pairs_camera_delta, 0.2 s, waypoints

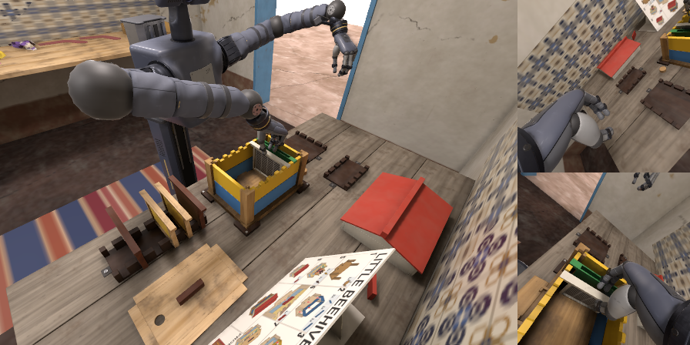R 33 -78 788, -4 75 66, 74 -42 53, 21, tips 14 29 124, 24 63 125, 6 67 125, -10 43 56, -22 41 51. L 332 -422 983, -4 74 67, -47 -60 64, 21, tips 15 -29 124, 23 -65 125, 7 -65 125, -10 -40 66, -21 -39 59. Base. Camera 635, 4 -74 -67

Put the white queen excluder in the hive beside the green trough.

R: position x=-9 y=-7 z=-15 rotation rx=-0.1 ry=+0.0 rz=+0.0 grip=+7 thumb thumb_x=+1 thumb_y=-3 thumb_z=+0 index index_x=+0 index_y=+4 index_z=+1 middle middle_x=+0 middle_y=+2 middle_z=+0 ring ring_x=+0 ring_y=-2 ring_z=+4 little little_x=+0 little_y=-2 little_z=+4 | L: position x=+0 y=+0 z=+0 thumb thumb_x=+0 thumb_y=+0 thumb_z=+0 index index_x=+0 index_y=+0 index_z=+0 middle middle_x=+0 middle_y=+0 middle_z=+0 ring ring_x=+0 ring_y=+0 ring_z=+0 little little_x=+0 little_y=+0 little_z=+0
